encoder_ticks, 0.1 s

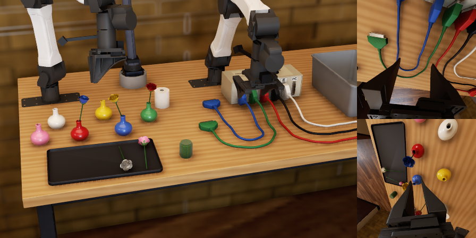R joints 45 -6 103 72 107 -57, 305 -173 970, 33 -7 -94, -93 -20 -31, 22. L joints 1 29 73 83 90 2, 398 296 907, -6 0 -100, -2 100 0, 75. Camera 1828 -329 1647, -85 23 -47, 26 96 0
2563,1978,3223,2865,3262,1397,22,2054,2373,2874,2987,3072,2066,75

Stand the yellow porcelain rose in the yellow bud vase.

2671,1924,3329,2781,3309,1269,22,2054,2373,2874,2987,3072,2066,75
